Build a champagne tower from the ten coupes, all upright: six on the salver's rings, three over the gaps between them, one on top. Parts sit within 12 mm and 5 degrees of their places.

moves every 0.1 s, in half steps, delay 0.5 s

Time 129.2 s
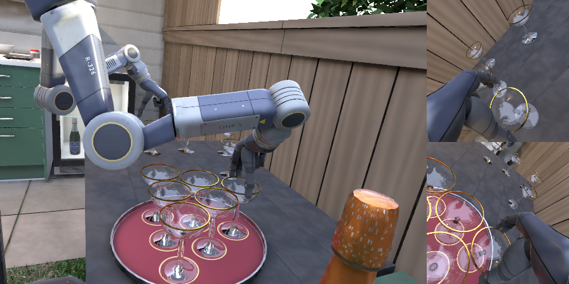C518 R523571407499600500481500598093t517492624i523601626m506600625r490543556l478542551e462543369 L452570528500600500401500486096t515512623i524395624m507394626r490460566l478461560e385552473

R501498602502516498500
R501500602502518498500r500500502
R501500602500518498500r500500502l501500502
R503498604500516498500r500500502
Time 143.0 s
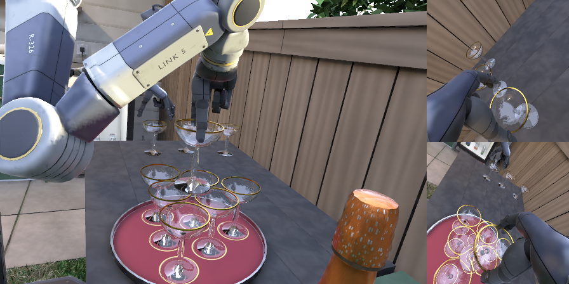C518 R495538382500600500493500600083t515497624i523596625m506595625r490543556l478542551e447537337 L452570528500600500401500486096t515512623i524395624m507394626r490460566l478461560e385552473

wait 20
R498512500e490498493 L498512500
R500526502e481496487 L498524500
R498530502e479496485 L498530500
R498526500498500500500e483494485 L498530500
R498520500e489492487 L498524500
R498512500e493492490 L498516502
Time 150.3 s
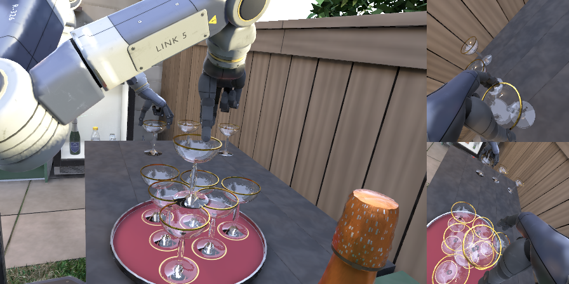C518 R504535376500600500511500599096t515487623i524606624m507606625r490541561l478540555e446524323 L452578528500600500401500486088t515506624i524402625m506405625r490460566l478461560e383552470

R568496453500530498500r500500502l500500501 L510450458500504498500t500486501r500500497
R548498466498522498500l500500501 L520452427500506500500l500500498
R523500481498512498500 L525456407500506500500r500500497l500500498
Rr500499501 L525460401500506500500
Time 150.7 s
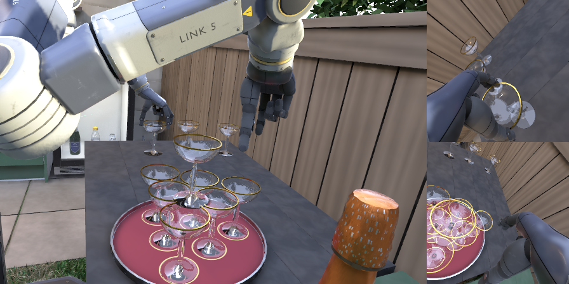C518 R521535365499600500535500594096t515487623i524606624m507606625r490541564l478539558e451519321 L452576527500600500401500486084t515503625i524403625m506405625r490460563l479461557e383552470

R498498500 L525462399r500499497l500499498
L525464401498504500500
L527464401498506498500
L527464399500508498500r500499498l500499498
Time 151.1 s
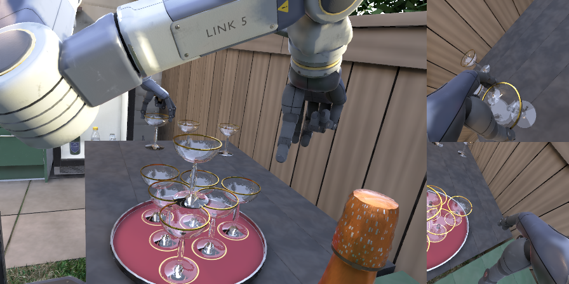C518 R533535357499600500550500586096t515488623i524606624m506606625r490541566l478539559e455517321 L457565511500600500400500490083t515503624i524403625m506405625r490460560l479460554e380552469

L527464399500506500500
L527464401498506500500
L525464401498506500500r500498499
L525464399500506500500
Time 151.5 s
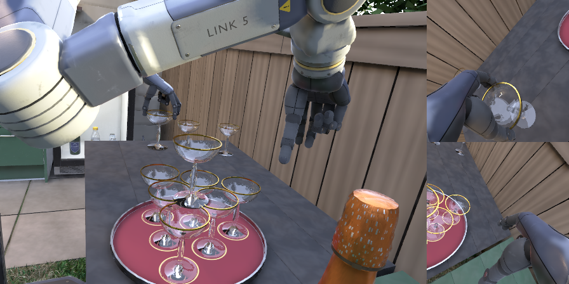C518 R533534357500600500550500586096t515488623i524606624m506606625r490540566l478539559e455517321 L463557488500600500400500494083t515503624i524403625m506405625r490459558l478459552e378552470

L527464399500506500500e594490539
L525464399498506500500e605480529
L525464401498504500500e608474512
L525464399498506500500e606468493
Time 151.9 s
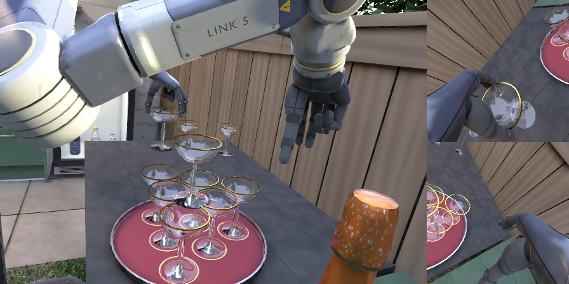C518 R533534357500600500550500586096t515488623i524606624m506606625r490540566l478539559e455517321 L469550466500600501400500499083t515503624i524403625m506405625r490458556l478458551e387552478

L525464399498506500500e601462477
L525464399498506498500
L525464399498506498500
L525466401498506500500
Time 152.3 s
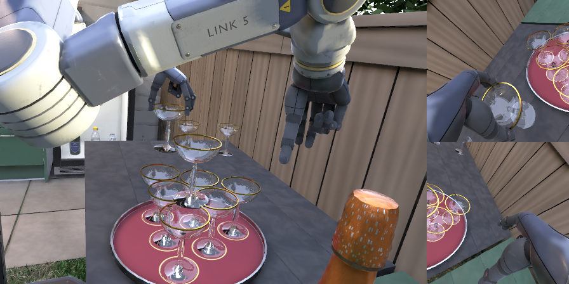C518 R533535357500600500550500586096t515488623i524606624m506606625r490540566l478539559e455517321 L475543447500600501400500502083t515503624i524403625m506405625r490457555l478458551e409548484

L525478407498506500500
L520492417
L513514447500504498500
L505532478
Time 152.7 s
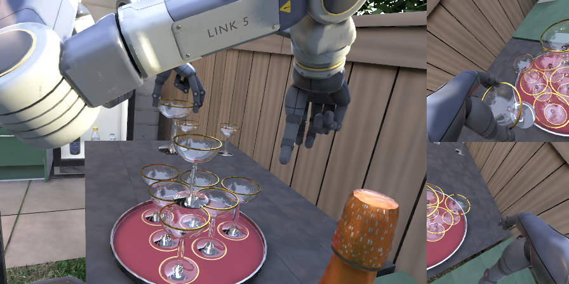C518 R533535357500600500550500586096t515488623i524606624m506606625r490540566l478539559e455517321 L481536424500600501400500507083t515503624i524403625m506405625r490457555l478458551e429539476

L500526498
hold
hold
hold
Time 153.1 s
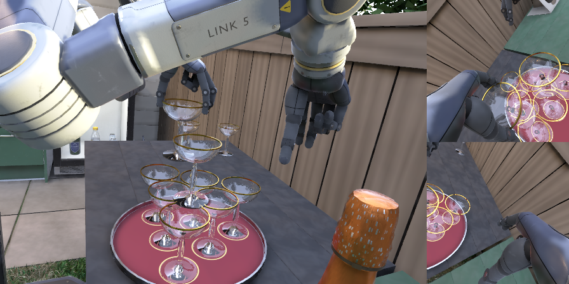C518 R533535357500600500550500586096t515488623i524606624m506606625r490540566l478539559e455517321 L486535406500600501401500510083t515503624i524403625m506405625r490457555l478458551e437532466

hold
hold
L496498502
R496498504 L496498504
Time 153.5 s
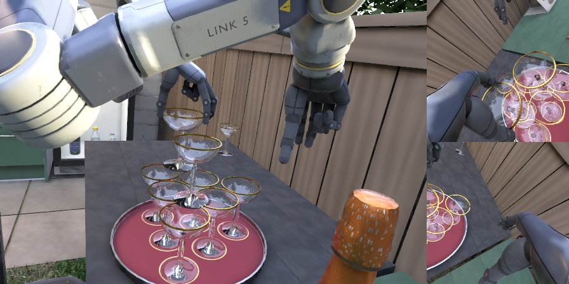C518 R533534357500600500550500586096t515488623i524606624m506606625r490540566l478539559e455517321 L486538406501600501401500510083t515503624i524403625m506405625r490457555l478458551e435534467

hold
L496498502
hold
hold
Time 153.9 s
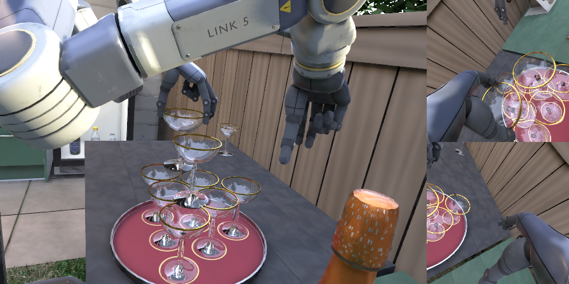C518 R533534357500600500550500586096t515488623i524606624m506606625r490540566l478539559e455517321 L486538406501600501401501510083t515503624i524403625m506405625r490457555l478458551e435534467

L498512498
L500524494500500502500
L500528494
L498526494
L498520498
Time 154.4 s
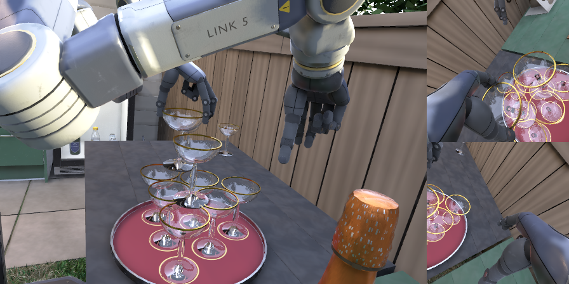C518 R533535357500600500550500586096t515488623i524606624m506606625r490540566l478539559e455517321 L486538406501600501401501510083t515503624i524403625m506405625r490457555l478458551e435534467

L498510500498500500500
L498502502
hold
hold
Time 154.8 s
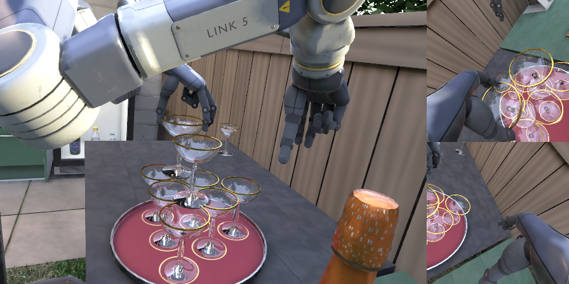C518 R533535357500600500550500586096t515488623i524606624m506606625r490540566l478539559e455517321 L486543405499600501401499510083t515503624i524403625m506405625r490457555l478458551e433536467

L498500502t499489501i499506501m500506500
Lt500496501i500502501m500502500
Lt500501500i500499500m500499500
L496496500t500502500i500498500m500498500
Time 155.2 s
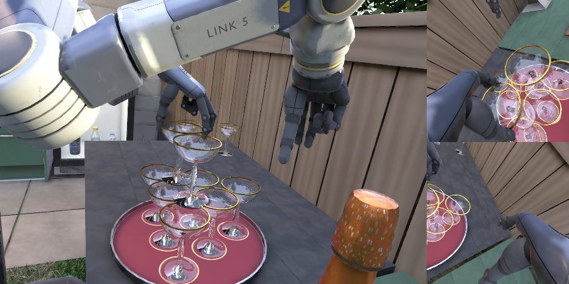C518 R533535357500600500550500586096t515488623i524606624m506606625r490540566l478539559e455517321 L486545405499600500401499511084t515503624i524403625m506405625r490457555l478458551e432537468

L496478500t500502500i500497500m500496500
L498458506t500503500i500497500m500496500
L497458528500498500500t500507499i500494499m500491500r500502504l500502504
L495474554500496500500i499495499m500493500l500501503
L496496582500496500500r500502507l501502506e484516545
L497512600502496500500r500500504l501500503
L494522608502494500500r500500503l500500503
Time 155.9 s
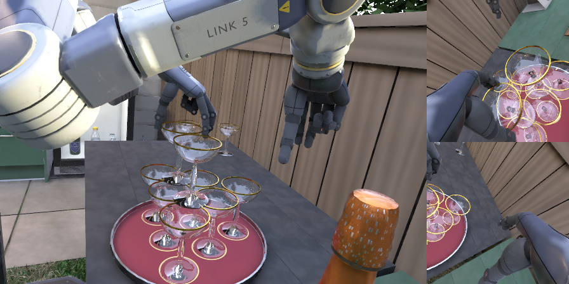C518 R533535357500600500550500586096t515488623i524606624m506606625r490540566l478539559e455517321 L486541405499600500401500510092t515507624i525399625m507401625r490457555l478458551e434535467

L494524608500494500500r500500502l500500502
L495524606500496500500
L495524606502496500500r500500502
L497526606502494500500r500500502l500500501
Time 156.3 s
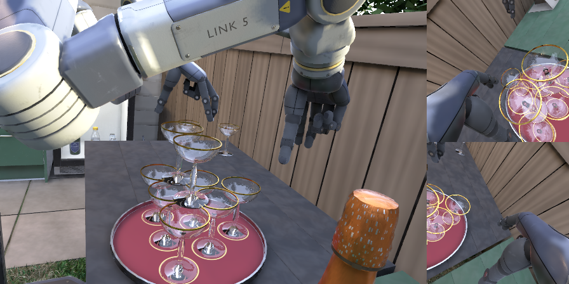C518 R533534357500600500550500586096t515488623i524606624m506606625r490540566l478539559e455517321 L486539421500600500400500507096t515513623i524394624m507394625r490459562l479460556e430538475

L496526608500494500500
L494526608500494500500r500501501
L495526606
L495524606502496500500l501501501
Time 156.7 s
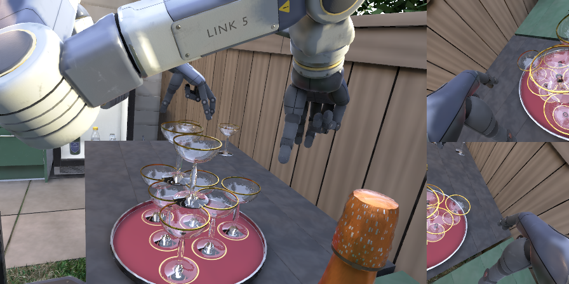C518 R533534357500600500550500586096t515488623i524606624m506606625r490540566l478539559e455517321 L485544441500600500400500504096t515513623i524394624m507394625r490459564l478460558e416546484

L494524608502494500500
L496526608500494500500
L495526606500494500500
L495526606500494498500
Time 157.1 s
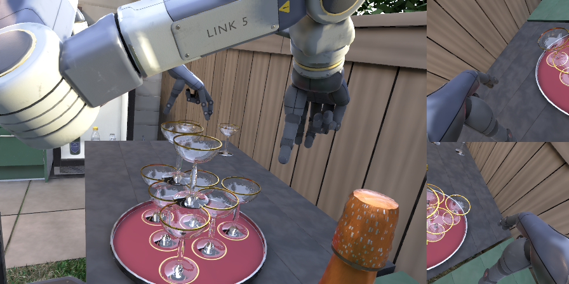C518 R533534357500600500550500586096t515488623i524606624m506606625r490540566l478539559e455517321 L485551468499600500400499500096t515513623i524394624m507394625r490460566l478460559e403550486

L494526608500494498500
L494524608502494500500
L497524606502494500500
L497524606500494498500
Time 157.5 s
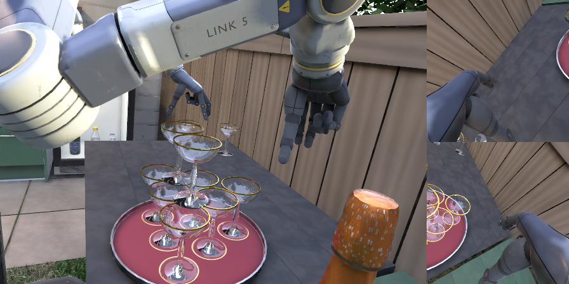C518 R533535357500600500550500586096t515488623i524606624m506606625r490540566l478539559e455517321 L484556491499600500400499496096t515513623i524394624m507394625r490460566l479461560e397551486

L495526606500494498500
L495524606502494500500e512488539
L495522602502494500500
L496518584
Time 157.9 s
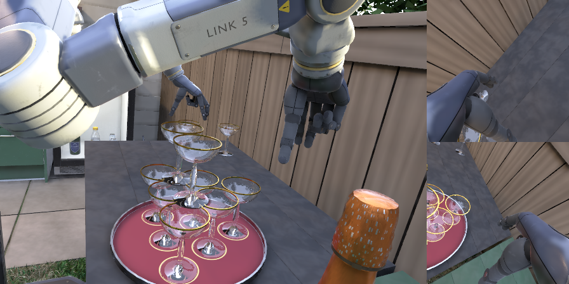C518 R533534357500600500550500586096t515488623i524606624m506606625r490540566l478539559e455517321 L484561511499600500400499492096t515513623i524394624m507394625r490460566l479461560e398550489

L497514558500498498500
L496506530
hold
hold
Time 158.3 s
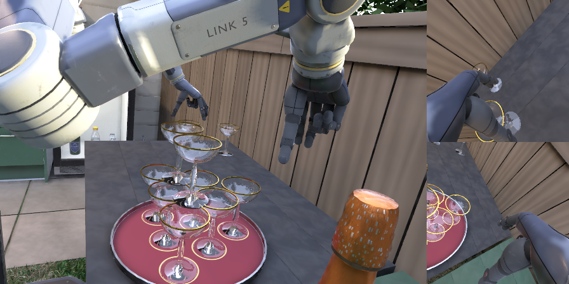C518 R533534357500600500550500586096t515488623i524606624m506606625r490540566l478539559e455517321 L484568537499600500401499487096t515513623i524394624m507394625r490460566l479461560e400548496

L498500500
R498498500
L498512500
L498522500
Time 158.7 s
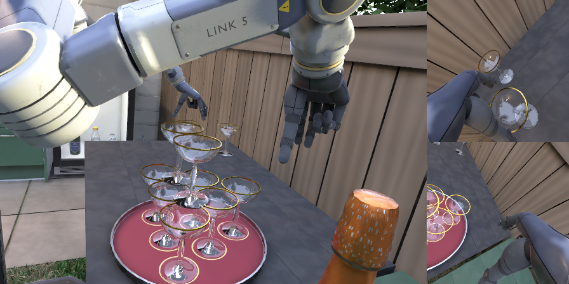C518 R533534357500600500550500586096t515488623i524606624m506606625r490540566l478539559e455517321 L483570545500600500401500487096t515513623i524394624m507394625r490460566l479461560e402547500

L500530500
L500530500
L498524500
L498516500
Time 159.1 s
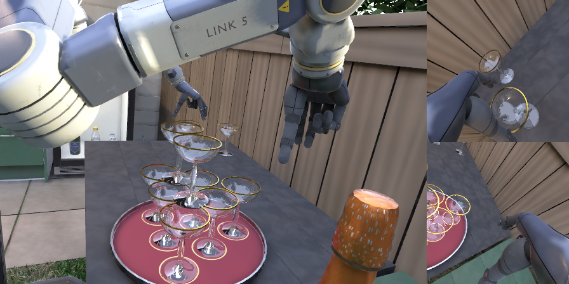C518 R533534357500600500550500586096t515488623i524606624m506606625r490540566l478539559e455517321 L484570545500600501401500486096t515513623i524394624m507394625r490460566l479461560e401547499

L498510500
hold
hold
hold
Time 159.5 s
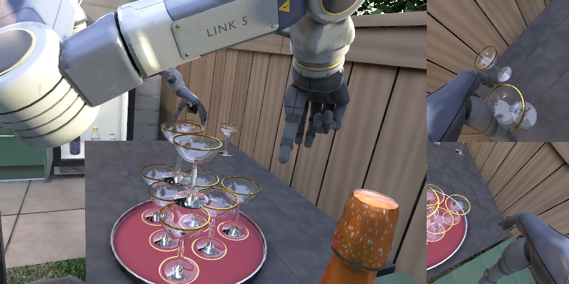C518 R533534357500600500550500586096t515488623i524606624m506606625r490540566l478539559e455517321 L484576545500600500401500487096t515513623i524394624m507394625r490460566l479461560e401547498

L498498500500498500500t500495502i500505501m500505500
hold
Li500506501m500505500
Lt500494501i500505500m500505500
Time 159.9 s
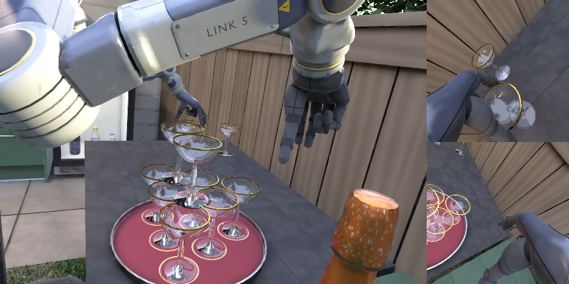C518 R533534357500600500550500586096t515488623i524606624m506606625r490540566l478539559e455517321 L484578545500600500401500487096t515513623i524394624m507394625r490460566l479461560e400548497

Li500505500m500505500
Lt501500500i500502500m500505500
Lt500502500i500498500m500505500
Li500498500m500505500
Lt500495501i500502500m500501500
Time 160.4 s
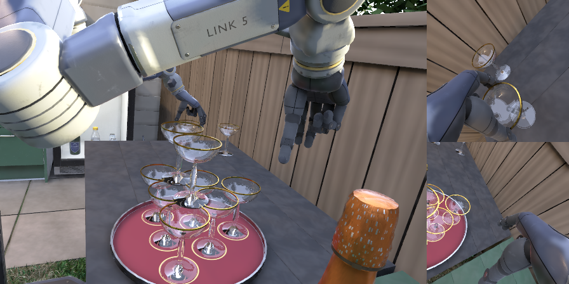C518 R533534357500600500550500586096t515488623i524606624m506606625r490540566l478539559e455517321 L484578545500600500401500486092t515508624i524402626m507400625r490460566l479461560e400548497

Lt500487502i500506501m500502500r500499498l500499498
Lt500482503i500509501m500505500r500500497l501500497
L498496500m500507500l501500497
L498478496500504500500i499509501m500508500r500500497l501500497
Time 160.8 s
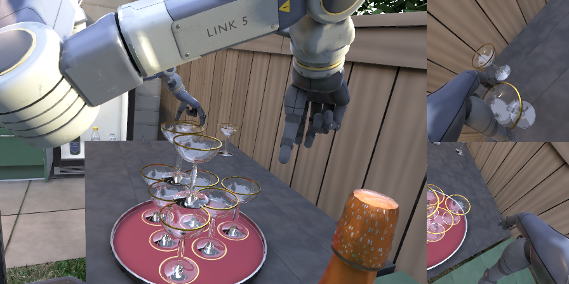C518 R533534357500600500550500586096t515488623i524606624m506606625r490540566l478539559e455517321 L484578545500600500401500486091t515509624i524401625m506405625r490460566l479461560e400548497

L501460486500508500500i499508501r500500497
L506452458500514500500t501486502l500500498
L512452429500518500500r499500497l500500498
L517458409500520500500
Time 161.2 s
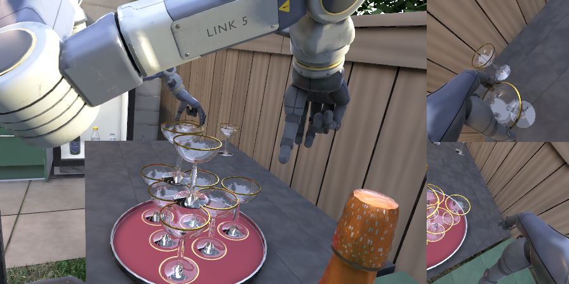C518 R533534357500600500550500586096t515488623i524606624m506606625r490540566l478539559e455517321 L484578545500600500401500486085t515504625i524404625m506404625r491460563l479461557e400548497

L517464401498520500500r500499497l500499498
L517468399498522500500
L519470401500522500500
L519470401500522500500r499499498l500499499
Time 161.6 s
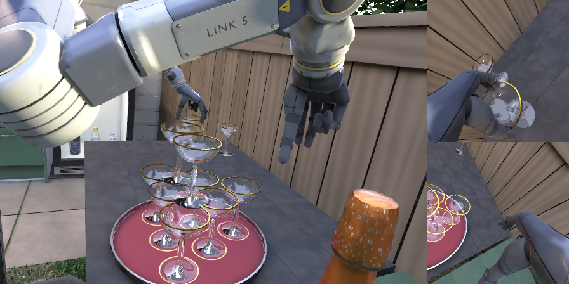C518 R533534357500600500550500586096t515488623i524606624m506606625r490540566l478539559e455517321 L486568534500600501400500497085t515504625i524404625m506405625r490460560l479461554e401547497

L517468401498522500500
L517468401498522500500
L517470401498522500500r500498499l500499499
L517470401500522500500
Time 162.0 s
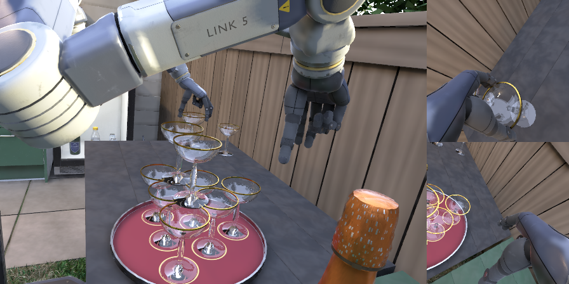C518 R533534357500600500550500586096t515488623i524606624m506606625r490540566l478539559e455517321 L490562514500600501401500511085t515504625i524404625m506405625r491459558l479460553e402548494

L517468401500522500500
L517468401498520500500e542484508
L517470401498520500500
L517470401498522498500
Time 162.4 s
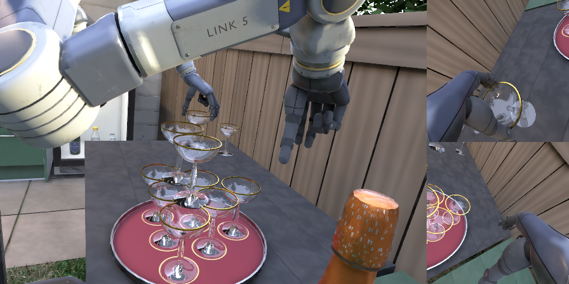C518 R533534357500600500550500586096t515488623i524606624m506606625r490540566l478539559e455517321 L495555489499600500405499530085t515504625i524404625m506405625r490458556l478458551e407547494

L517468401498522498500
L517468401500522500500
L517468401500522500500
L517468401498522500500
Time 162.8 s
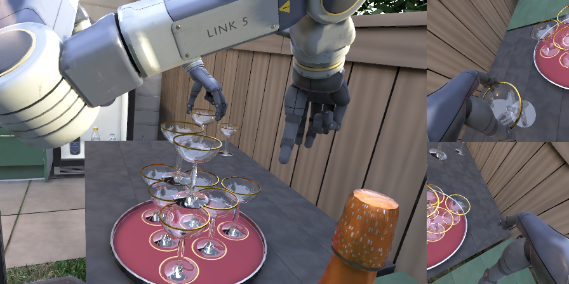C518 R533535357500600500550500586096t515488623i524606624m506606625r490540566l478539559e455517321 L499548467499600501411499545085t515504625i524404625m506405625r490457556l478458551e416544494

L517468401498522498500
L517468401498520498500
L517470401498520500500
L517470401498522500500
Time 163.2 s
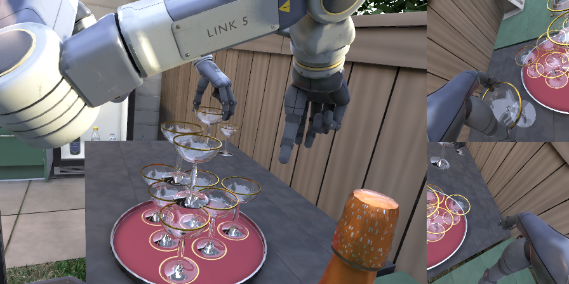C518 R533534357500600500550500586096t515488623i524606624m506606625r490540566l478539559e455517321 L503542445499600501419499559085t515504625i524404625m506405625r490457556l478458551e428538491

L517474403500522498500
L515484407500520498500
L512496419498518498500
L509516448498514498500
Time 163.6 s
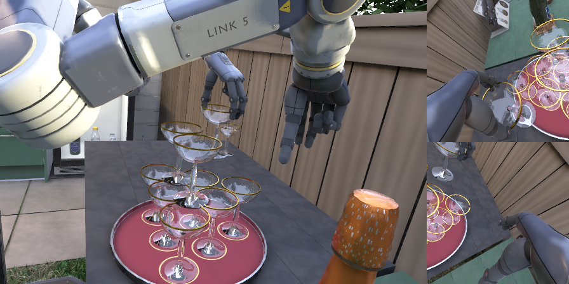C518 R533534357500600500550500586096t515488623i524606624m506606625r490540566l478539559e455517321 L507536425499600500428499570085t515504625i524404625m506405625r490457556l478458551e440529484

L503530478498510498500
L498524496498506500500
hold
hold
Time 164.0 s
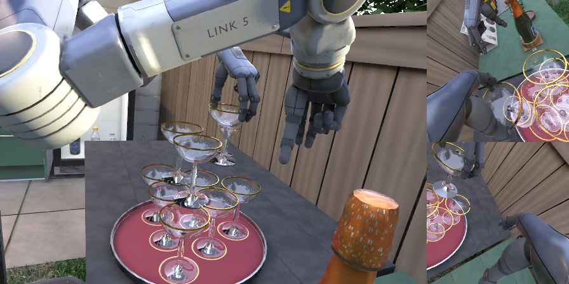C518 R533535357500600500550500586096t515488623i524606624m506606625r490540566l478539559e455517321 L511533405499600501440499580085t515504625i524404625m506405625r490457556l478458551e449520473

L498498502500500498500t500487501i499508501
L498500502
L494512502
L492526500
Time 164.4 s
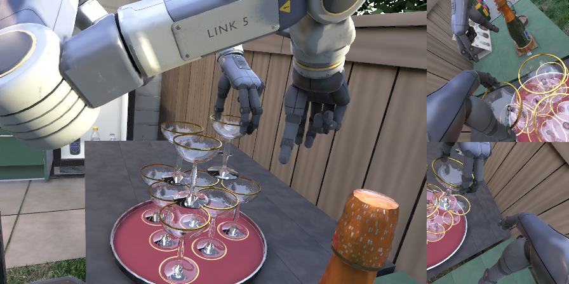C518 R533534357500600500550500586096t515488623i524606624m506606625r490540566l478539559e455517321 L512538402499600500444500583085t515504625i524404625m506405625r490457556l478458551e448520471

L492530500502500500500
L492526500
L494520500
L496512500
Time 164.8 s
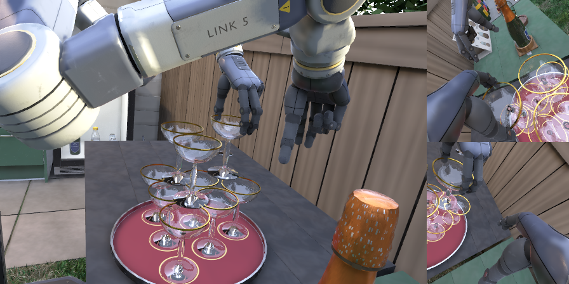C518 R533535357500600500550500586096t515488623i524606624m506606625r490540566l478539559e455517321 L511540402500600500444500583084t515504625i523404625m506405625r490457556l478458551e447521472

hold
hold
Lt500491502i500506501m500505500
Lt500497500i500502500m500502500
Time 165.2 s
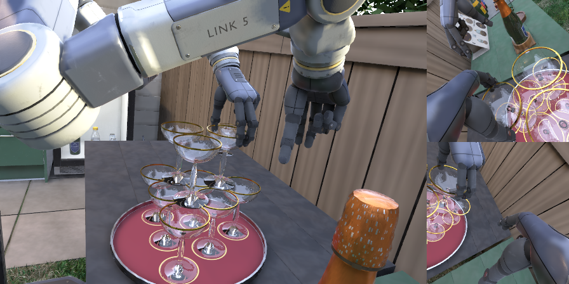C518 R533534357500600500550500586096t515488623i524606624m506606625r490540566l478539559e455517321 L511546401500600501444499583084t515504625i523404625m506405625r490457556l478458551e445524472

L498500502500498500500t500501500i500499500m500499500
L496496502t500501500i500497500m500498500
L496476502t500502500i500496500m500496500
L498454504500498500500t500503500i500496500m500495500
L499442518500492500500t500505499i500494500m500491500r500502504l501502502
L500446538500486500500i500494499r500501504l500501503
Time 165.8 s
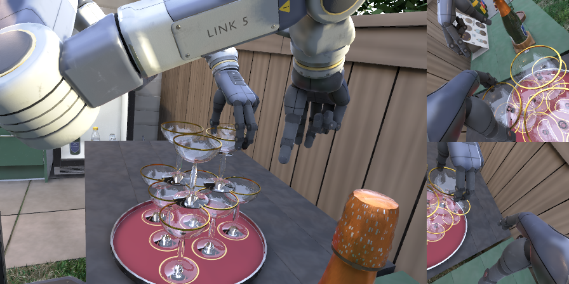C518 R533535357500600500550500586096t515488623i524606624m506606625r490540566l478539559e455517321 L511546401500600501444499583087t515506624i524403625m506404625r490457556l478458551e445524472

L504472570500482500500r500502507l501502506e500502536
L507498596500480500500l500501504
L508516609500478500500r500500504
L508522609500478500500r500500502l500500502
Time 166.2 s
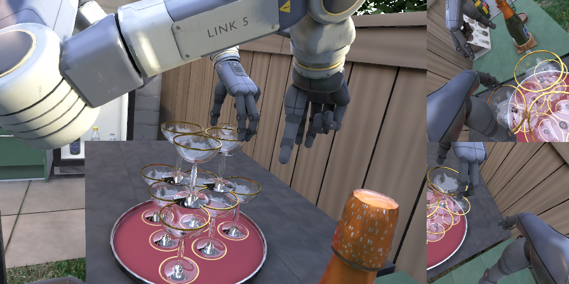C518 R533535357500600500550500586096t515488623i524606624m506606625r490540566l478539559e455517321 L511537404500600501440499580096t515510624i524397625m506397626r490458558l478459552e447522472

L507526606502478500500r500500502
L507526604502478500500
L509526607500478500500r500500502l500500501
L509526607500480500500
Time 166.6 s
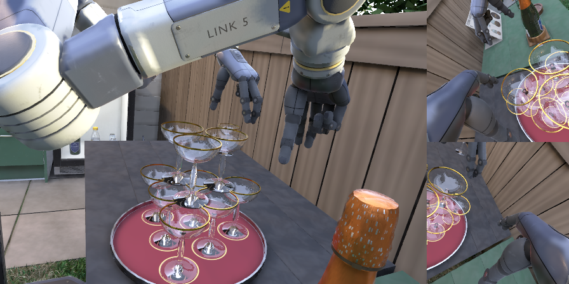C518 R533534357500600500550500586096t515488623i524606624m506606625r490540566l478539559e455517321 L513536422500600501430500571096t515512623i524394624m506394625r490459563l478461557e444525481

L509528607500478500500l501500501
L509528607500478500500
L507526606500478500500
L509526607502478500500
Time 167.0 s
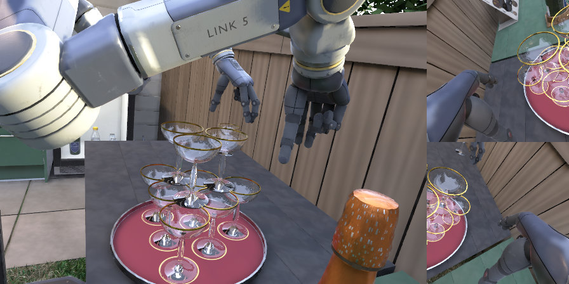C518 R533534357500600500550500586096t515488623i524606624m506606625r490540566l478539559e455517321 L515543448500600500418500557096t515512623i524394624m506394625r490459566l478461558e437532490

L509528607502478500500
L509526607500478498500
L509526607500478498500
L507526606500478500500
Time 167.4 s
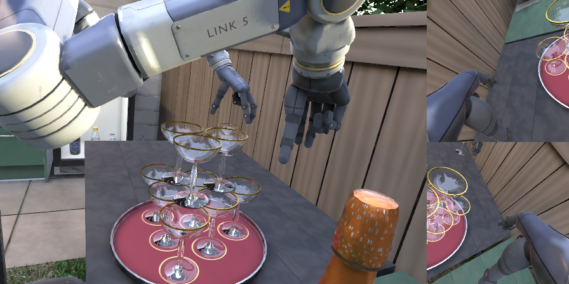C518 R533534357500600500550500586096t515488623i524606624m506606625r490540566l478539559e455517321 L517548468500600500410500544096t515512623i524394624m506394625r490459566l479461559e430535496

L507526606500478500500e493490528
L509526607500478500500
L509526607502478500500
L509526607502478498500
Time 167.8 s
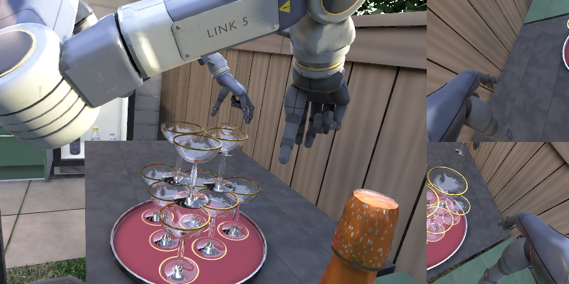C518 R533534357500600500550500586096t515488623i524606624m506606625r490540566l478539559e455517321 L520554491500600500404500529096t515512623i524394624m506394625r490459566l479461559e426536500

L509526607500478498500
L507526606500476498500
L507526604502478498500
L507524600502480500500
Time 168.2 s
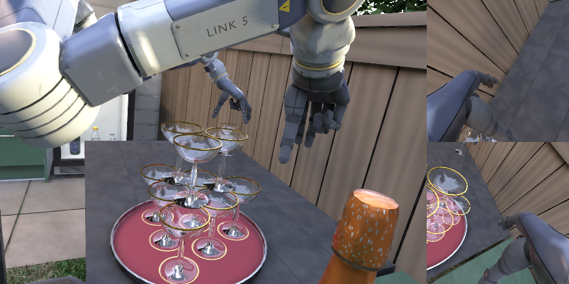C518 R533534357500600500550500586096t515488623i524606624m506606625r490540566l478539559e455517321 L522561517499600500401499511096t515512623i524394624m506394625r490459566l479461559e425534506

L506520580500482500500
L503514558500486498500
L500506530
hold
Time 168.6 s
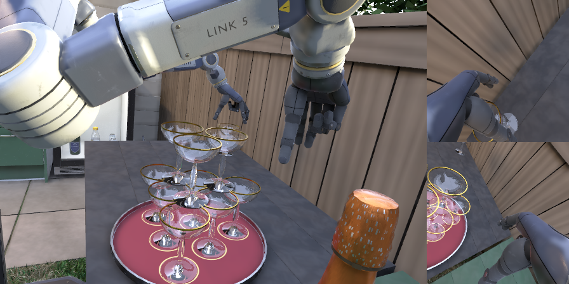C518 R533534357500600500550500586096t515488623i524606624m506606625r490540566l478539559e455517321 L524567538500600500400500496096t515512623i524394624m506394625r490459566l479461559e428529511

hold
L498498500
hold
L498500500
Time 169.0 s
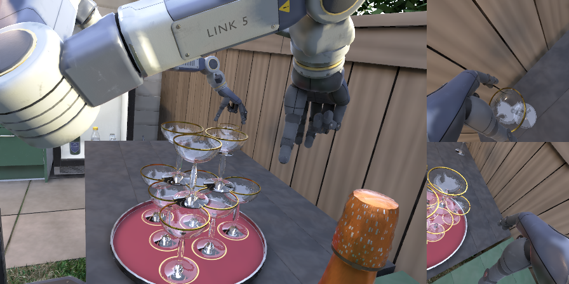C518 R533534357500600500550500586096t515488623i524606624m506606625r490540566l478539559e455517321 L526570551500600500401499486096t515512623i524394624m506394625r490459566l479461559e431524514

L498510500
L498520500
L498526500
L498528500
L498524500
